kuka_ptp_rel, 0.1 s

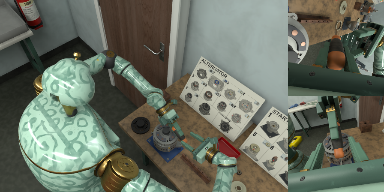R joints 56 63 -79 86 -42 76 -130, 416 -221 231, -4 97 -24, 100 4 1, 55. L joints 84 9 -110 88 -74 17 53, 413 -166 212, 0 -82 -57, 0 -57 82, 29. Torso joints 463. Base. Camera -71 -521 1283, 38 47 -80, 76 -65 -3

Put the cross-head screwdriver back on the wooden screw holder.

L: GRIP(0.1)
